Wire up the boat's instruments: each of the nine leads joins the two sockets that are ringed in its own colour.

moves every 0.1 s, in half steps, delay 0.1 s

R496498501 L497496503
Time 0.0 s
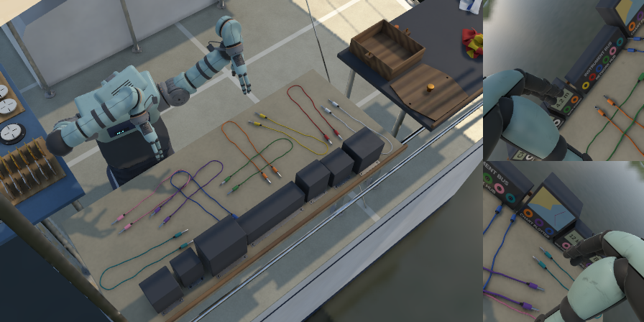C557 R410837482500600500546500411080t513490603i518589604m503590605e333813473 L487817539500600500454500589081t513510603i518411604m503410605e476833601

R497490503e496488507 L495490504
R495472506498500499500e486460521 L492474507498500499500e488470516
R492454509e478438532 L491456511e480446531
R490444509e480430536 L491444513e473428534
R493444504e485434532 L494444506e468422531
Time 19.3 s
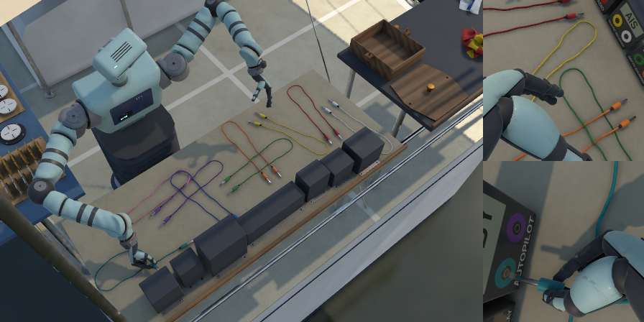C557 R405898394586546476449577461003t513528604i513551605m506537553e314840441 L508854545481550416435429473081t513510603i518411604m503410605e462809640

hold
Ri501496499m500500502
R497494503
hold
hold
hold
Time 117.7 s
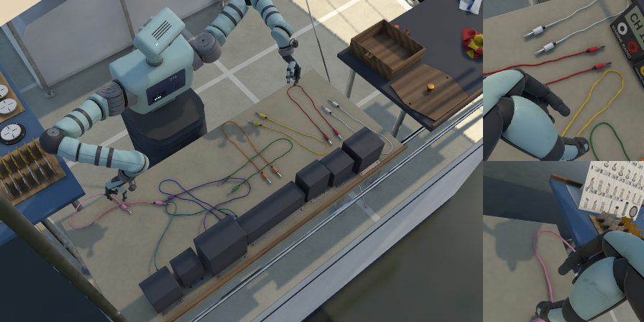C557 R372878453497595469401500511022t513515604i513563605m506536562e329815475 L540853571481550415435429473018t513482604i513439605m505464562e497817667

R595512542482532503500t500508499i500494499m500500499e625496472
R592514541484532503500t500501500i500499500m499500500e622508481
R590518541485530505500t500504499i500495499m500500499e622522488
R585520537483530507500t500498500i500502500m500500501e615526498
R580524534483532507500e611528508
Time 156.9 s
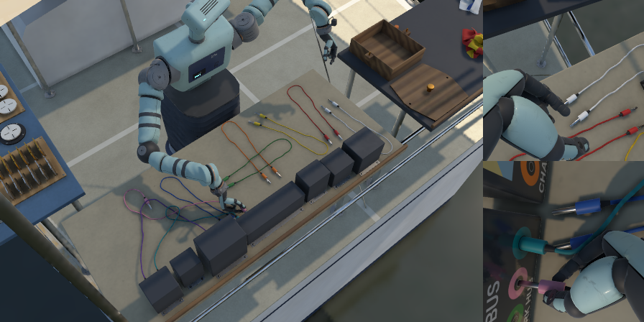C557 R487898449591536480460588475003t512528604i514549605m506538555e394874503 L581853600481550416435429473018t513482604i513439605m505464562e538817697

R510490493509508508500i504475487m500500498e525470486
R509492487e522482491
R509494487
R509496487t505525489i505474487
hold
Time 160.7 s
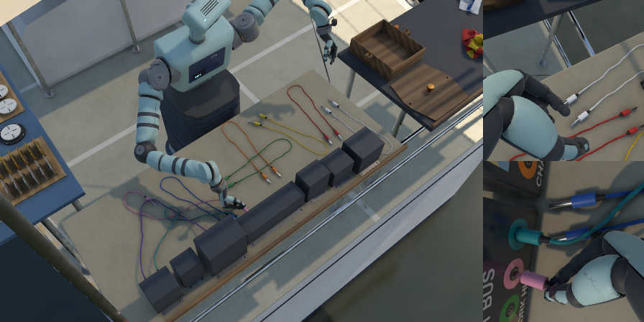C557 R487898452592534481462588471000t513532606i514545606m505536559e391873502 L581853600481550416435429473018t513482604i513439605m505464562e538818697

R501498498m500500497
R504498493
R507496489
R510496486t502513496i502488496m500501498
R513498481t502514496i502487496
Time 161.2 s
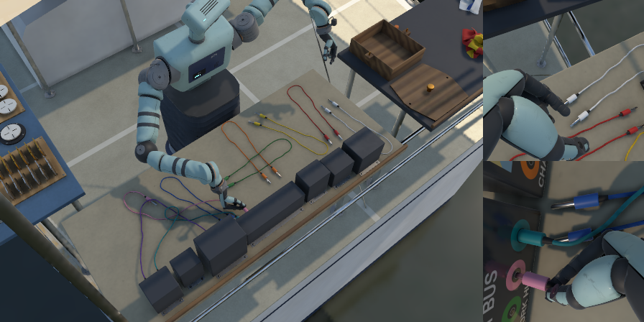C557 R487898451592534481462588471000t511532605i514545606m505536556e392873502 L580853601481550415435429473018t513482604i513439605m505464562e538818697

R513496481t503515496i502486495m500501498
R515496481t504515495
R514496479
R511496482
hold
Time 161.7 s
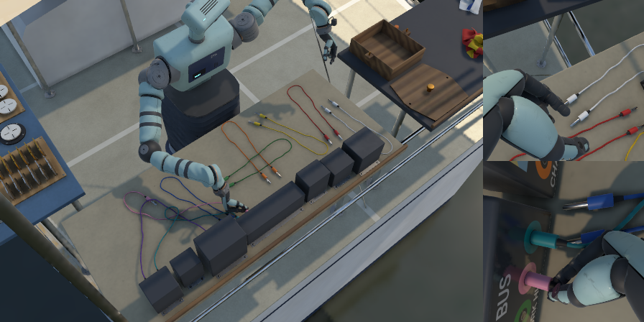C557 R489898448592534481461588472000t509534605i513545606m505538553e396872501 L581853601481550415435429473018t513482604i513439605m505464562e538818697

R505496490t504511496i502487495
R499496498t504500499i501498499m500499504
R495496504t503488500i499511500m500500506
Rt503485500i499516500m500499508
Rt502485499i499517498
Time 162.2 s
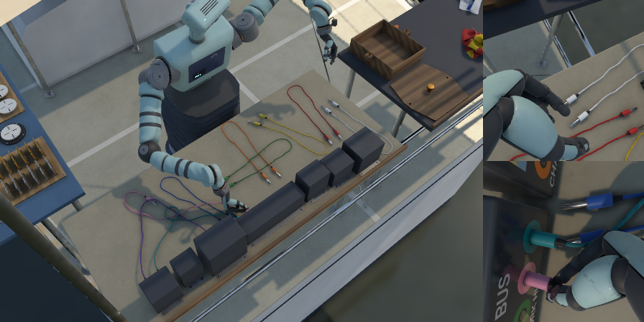C557 R489898448592534481461588471000t511531605i513546606m505537556e395872501 L581853600481550416435429473018t513482604i513439605m505464562e539818697

R495496506t501492500i500513498
R494498506t500497500i500509498m500500502
R493498504
R487494506
R476488511i500500501m500501501
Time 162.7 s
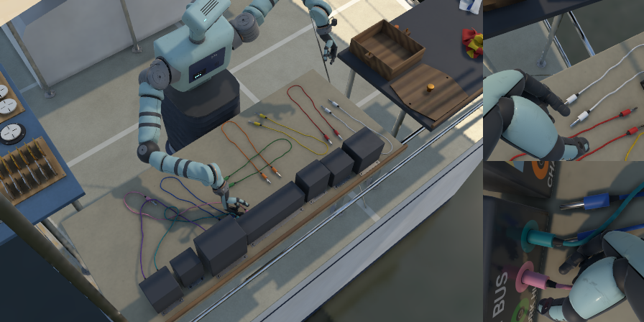C557 R489898449592534481462588471021t513518605i513566604m505536562e394872501 L581853600481550416435429473018t513482604i513439605m505464562e538818697

R465474517i500498501
R456458522i500495501
R453446525i500495501m500500499
R458436526
R469448520e473478500
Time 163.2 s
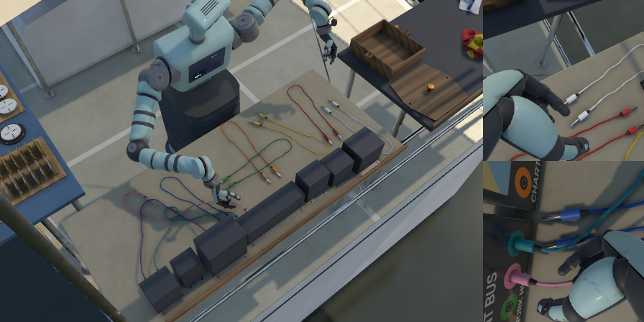C557 R479890454592534480462588471019t513518605i513563605m505537563e383868501 L581853600481550416435429473018t513482604i513439605m505464562e538818697

R485474511e492494500
hold
R500496500
hold
hold
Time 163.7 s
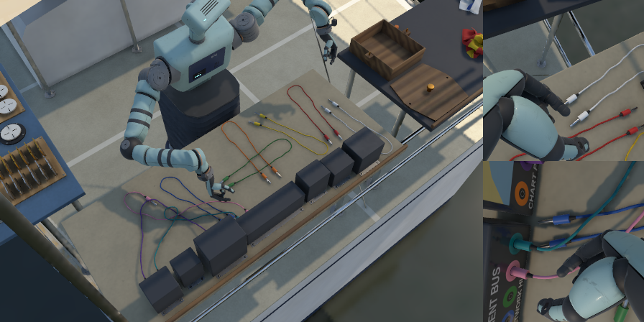C557 R475884456592534481462588471019t513518605i513561605m505537562e379865501 L581853600481550416435429473018t513482604i513439605m505464562e538818697

hold
R496494501
hold
hold
hold
R458482505493494511500
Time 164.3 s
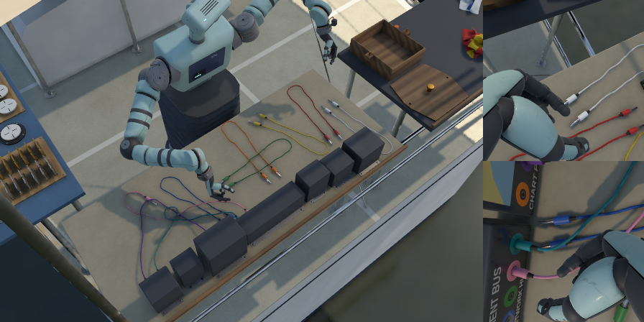C557 R475883456592534481462588471019t513518605i513561605m505537562e379865501 L581853600481550416435429473018t513482604i513439605m505464562e538818697

R416468507485488519500
R398466508483486520500
R396472509483486520500
R396478509485488519500
R398482508484488517500e420446546
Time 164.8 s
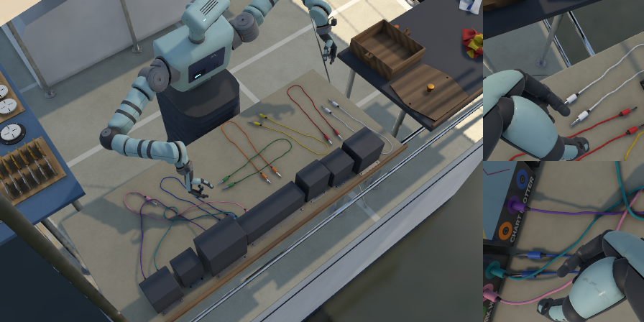C557 R452877458587546485452576455019t513518605i513561605m505537562e362854505 L580853600481550415435429473018t513482604i513439605m505464562e538818697

R398486508484488515500e426442552
R397488511486490515500e428436560
R401490512486490515500e437460561 Le503492497
R403492511486490515500e443504559 Le503494495
R401496512486490515500
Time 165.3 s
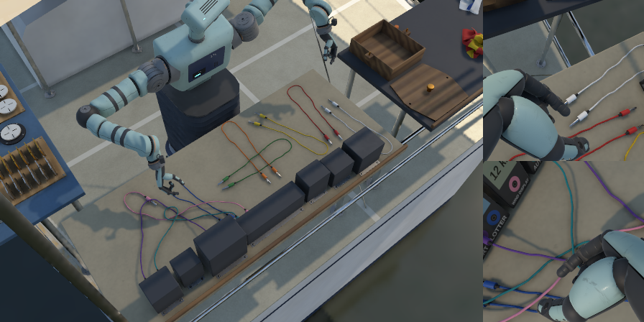C557 R425874460582556486448561440019t513518605i513561605m505537562e341839521 L581853600481550415435429473018t513482604i513439605m505464562e538817697

R398496508483490514500
R394498508483490514500
R392500510483490514500
R395502511481490514500
R396504509479490515500
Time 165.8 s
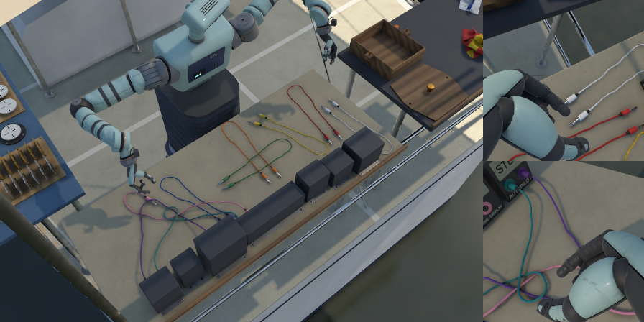C557 R397874463576564484448544426019t513518605i513561605m505537562e328850539 L581853600481550416435429473018t513482604i513439605m505464562e538817697

R398510508479488515500
R400512508477486513500
R404516507473486515500
R412522506471486515500
R432526502471486515500
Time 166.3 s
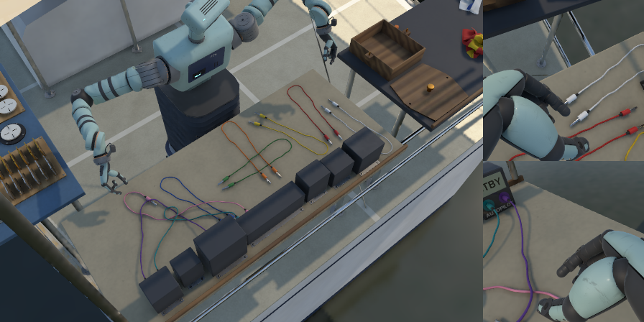C557 R369878464569569478454518413019t513518605i513561605m505537562e321859560 L581853600481550416435429473018t513482604i513439605m505464562e538817697

R454526500473486515500
R477518499482490510500
hold
R499498502
R499496502
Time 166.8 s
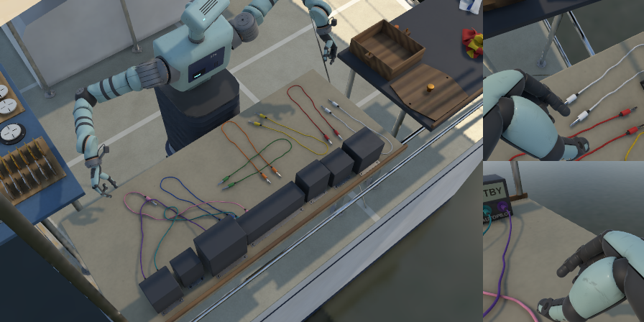C557 R361884464565571473461500408019t513518605i513561605m505537562e322866568 L581853600481550416435429473018t513482604i513439605m505464562e538817697

hold
B500508500
B500521500
B499536501
B499547501
B499554501
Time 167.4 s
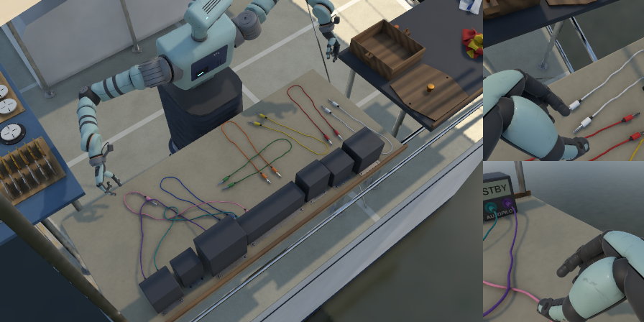C557 R367885468565571473461501408019t513518605i513561605m505537562e329866573 L586852604481551416434430473018t513482604i513439605m505464562e545817702

B499555501
B500550501
B500541501
B500528501
B500513500
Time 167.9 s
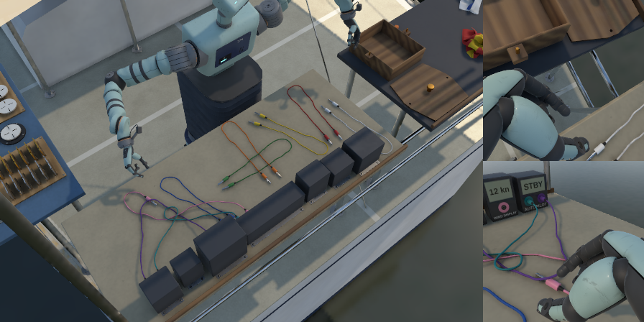C557 R391883486565571473462500408019t513518605i513561605m505537562e351866589 L610854624481550415435429473018t513482604i513439605m505464562e567817719

hold
hold
hold
hold
hold
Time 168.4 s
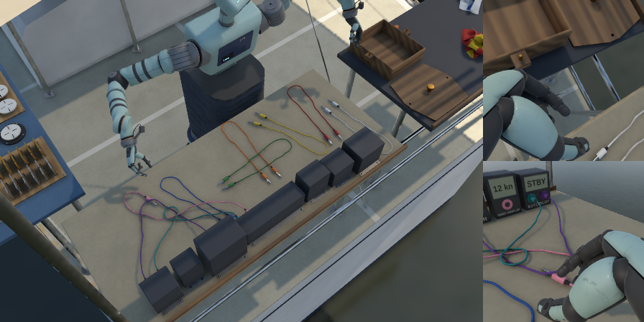C557 R392884487565571473462501408019t513518605i513561605m505537562e353866591 L611853624481550416435429473018t513482604i513439605m505464562e569817721

hold
hold
hold
hold
R480498477500512500500
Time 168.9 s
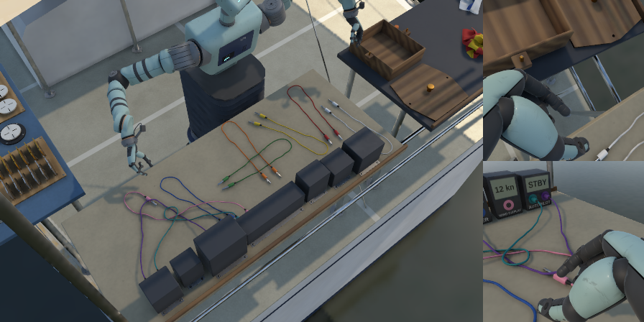C557 R393884487565571473462500408019t513518605i513561605m505537562e353866591 L612853625481550415435429473018t513482604i513439605m505464562e569817721

R460504452501522502500
R458522446501524502500
R465540448500524500500
R480556456498522501500
R496562466499516502500
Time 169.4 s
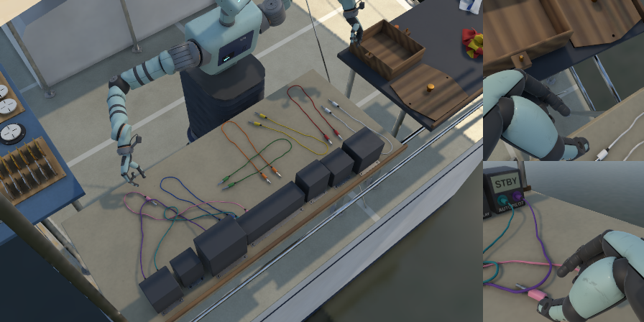C557 R385889476560571463447501415019t513518605i513561605m505537562e355867584 L612853625481550415435429473018t513482604i513439605m505464562e569817721

R501540483501510502500
hold
hold
hold
hold
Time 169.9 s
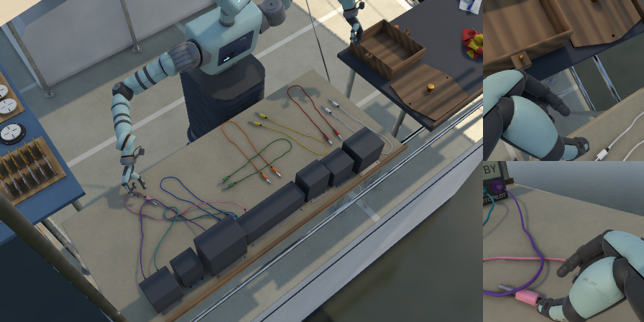C557 R384898471556572459440500420019t513518605i513561605m505537562e358872580 L612853625481550415435429473018t513482604i513439605m505464562e569817721

hold
R500498500
hold
R499498502
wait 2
R513512496499502498500t500503500i500497500e511520495
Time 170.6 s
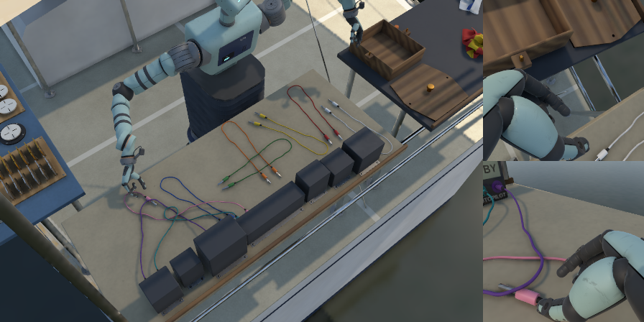C557 R384898471556572459440500420019t513518605i513561605m505537562e358872580 L612853625481550415435429473018t513482604i513439605m505464562e569817721

R524524490t500505500i500495500e519532488
R524524489498502499500t500505500i500495500e517526486
R518518490t500505500i500495500e512518490
R515514493t500505500i500495500e512516490
R511510495t500502499i500497499
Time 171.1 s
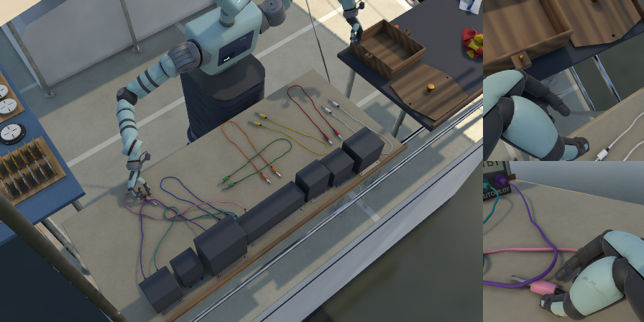C557 R389904468556571457439500421010t513523605i513555606m505537562e361878578 L612853625481550416435429473018t513482604i513439605m505464562e569817721

R506506498t500507498i501493498m500500499
R500500500t500501500i500498500m499500500
Rt500505499i501496499m500500499
Rt500506498i501494498m500500497
Rt500503499i500497499
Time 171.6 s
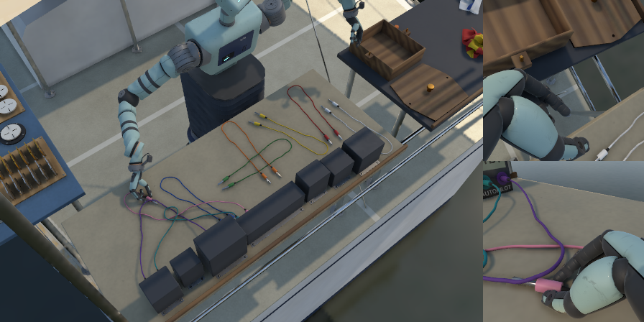C557 R390905467556571457439500421004t514527604i514551605m505537562e363880577 L612853625481550415435429473018t513482604i513439605m505464562e569817721

Rt500503499m500500497
Rm500500497
hold
hold
R499484502
R499466502
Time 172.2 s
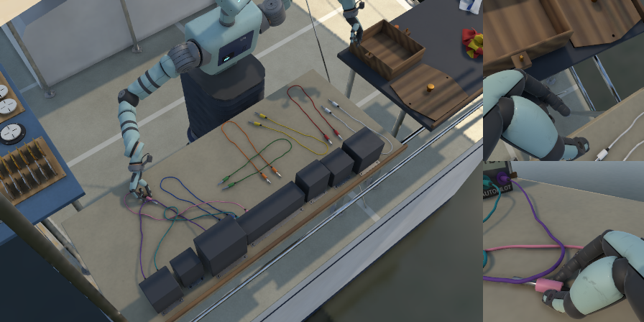C557 R390905467556571457439500421004t513527604i513551605m505537557e363880577 L612853625481550415435429473018t513482604i513439605m505464562e569817721

R501442502
R501430502
R501452502
hold
Ri501496499
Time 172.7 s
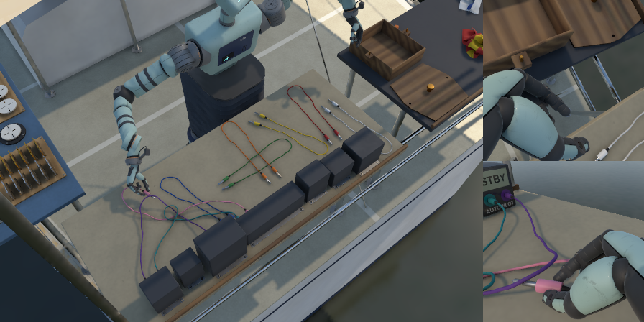C557 R390893467556571457439500421004t513527604i513551605m505537557e359872576 L612853625481550415435429473018t513482604i513439605m505464562e569817721

Rt500505499i501495499m500500499
Rt500506499i501494499m500500498
R499496502t501508498i501493498
Ri501492497m500500498 B502494500
Rt501509497i501491497m500501498 B505483500
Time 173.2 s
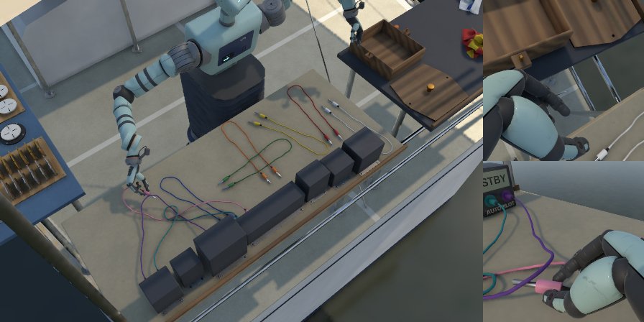C557 R390893467556571457439500421003t513528604i514550605m505537555e359872576 L612853625481550415435429473018t513482604i513439605m505464562e569817721

Rt501510497i501491497 B509470500
B512459500
Rt501508498i501492498m500500499 B514451500
Rt501505499i501496499 B516445500
Rt500503499i500497499m500499501 B517441500
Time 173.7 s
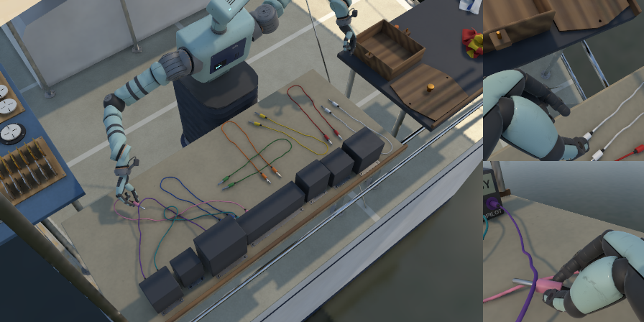C557 R380893452556571457439500421003t513528604i513550605m505538553e349872561 L601853610481550415435429473018t513482604i513439605m505464562e558817706

Rm500499502 B517440500
B517442500
Rm500500502 B515447500
B513454500
B511463500
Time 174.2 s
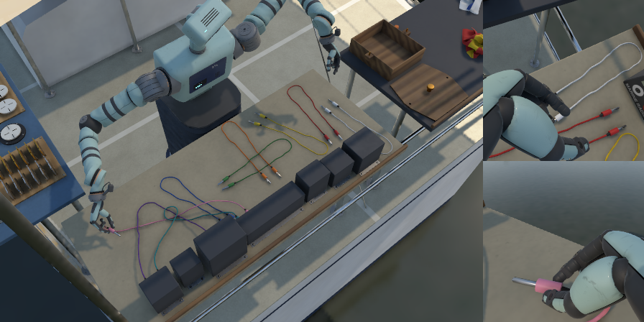C557 R359894425556571457439500421003t513527604i513550605m505537555e329872534 L581853583481550416435429473018t513482604i513439605m505464562e538817680

B508474500
B504487500
hold
hold
hold
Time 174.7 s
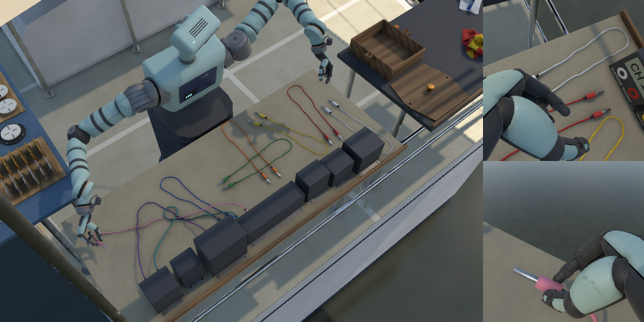C557 R352893415556571457439500421003t514528604i513550605m505537556e321872525 L573853573481550416435429473018t513482604i513439605m505464562e531817670

hold
hold
hold
hold
hold
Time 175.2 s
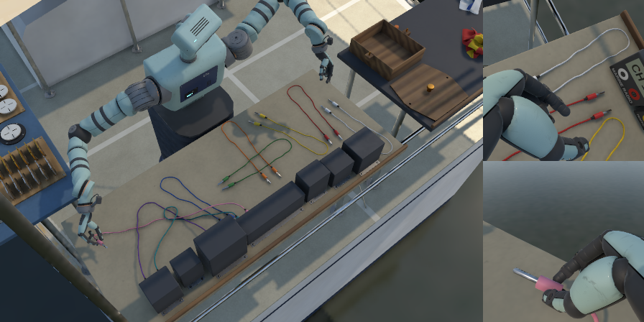C557 R352893416556571457439500421003t514528604i513550605m505537556e321872524 L574853573481550416435429473018t513482604i513439605m505464562e531817670

hold
hold
R523486501512504490500
R553476503523510480500
R573474507526512477500
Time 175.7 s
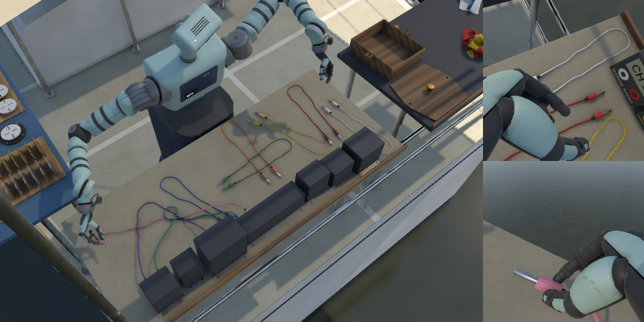C557 R355892416558571459438505422003t513528604i513550605m505537556e321871523 L574853574481550415435429473018t513482604i513439605m505464562e531817670

R585478512526510477500
R593484511526510477500t500505499i501494498
R597492510526510475500t501506499i501493498m500500499e525488446
R601498509524510476500t501507499i501492498e534500446
R602504506524510476500t501508498i501492497m500501498e539506444
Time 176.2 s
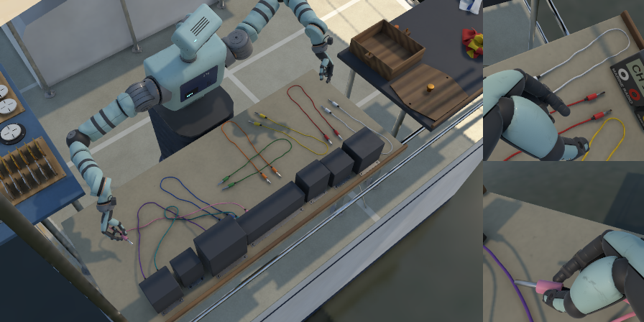C557 R379888418569566469435537434003t513528604i513550605m505537556e325865510 L574853574481550415435429473018t513482604i513439605m505464562e531817670

R601510501521508475500t501509497i501491497
R598516493521508475500t501510497
R595522483521510475500i501490497m500500499
R589526477520510475500i502490497e569540452
R573528473518508476500e568542462
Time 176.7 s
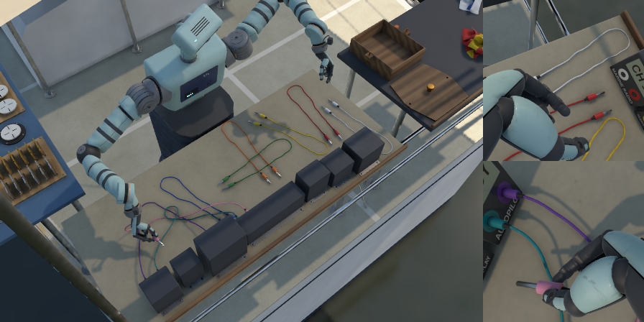C557 R407892417580554475441564451002t513528604i513549605m505538554e338869495 L574853574481550415435429473018t513482604i513439605m505464562e531817670

R556526470513506481500e560534471
R537514472507504489500
R521504475
R510498484t501508498i500492497
Rt501505499i500495498
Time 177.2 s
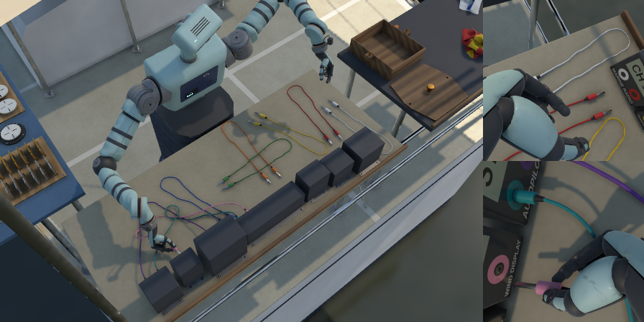C557 R422897409586546476448577462002t513528604i514549605m506538553e352875487 L574853574481550415435429473018t513482604i513439605m505464562e531817670

Rt501504499i500496499m500500501
Rm500499502
R498496501
R496494495m500500502
R496490487t500506499
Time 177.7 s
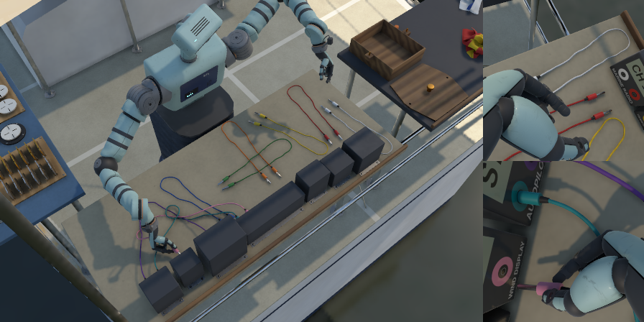C557 R422897408586546476448577462003t513528605i513550605m506537555e353875487 L574853574481550415435429473018t513482604i513439605m505464562e531817670

R495490485
R496490487
R499492490
R503496491
R508496491t500506498i501494498
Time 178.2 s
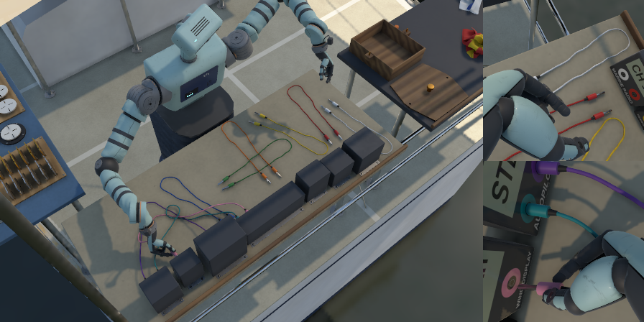C557 R421896404586546476448577462003t513528605i513550606m506537556e355874485 L574853574481550415435429473018t513482604i513439605m505464562e531817670

R508496491
hold
R500498500
hold
hold
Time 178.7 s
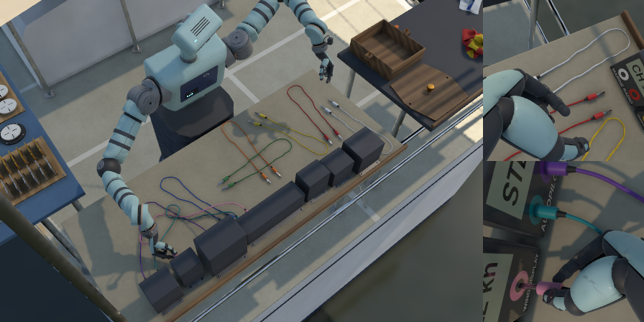C557 R423896402586546476448577462002t513528605i513550605m506537556e357873483 L574853574481550415435429473018t513482604i513439605m505464562e531817670

R501498504495508497500t501510497i502490497
R506500506492516494500t501513496i502487496m500500499
R507500510492520494500m500500498e490508509
R509500508492520494500e489498505
R509500501494514495500i502487495m500500498e498496499
